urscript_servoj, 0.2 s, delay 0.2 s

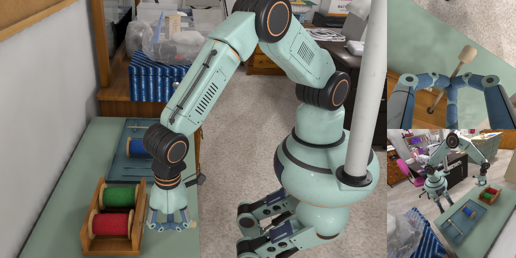R joints -45 40 90 -8 46 -49, 357 390 54, -4 -1 -100, -17 99 0, 3, tips 0 -12 132, 7 5 133, -7 5 132. Torso joints 222. Camera 259 894 659, 9 -85 -52, -99 -13 5
servoj([-0.7796, 0.6988, 1.5692, -0.1384, 0.7957, -0.8629])
rq_move(250)
set_thumb([0.000, -0.012, 0.132])
set_index([0.007, 0.005, 0.133])
set_middle([-0.007, 0.005, 0.132])
set_torso([0.222])

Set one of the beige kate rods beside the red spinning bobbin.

servoj([-0.7654, 0.7251, 1.5125, -0.1330, 0.8242, -0.8840])
rq_move(255)
set_thumb([0.000, -0.009, 0.131])
set_index([0.004, 0.003, 0.130])
set_middle([-0.004, 0.002, 0.130])
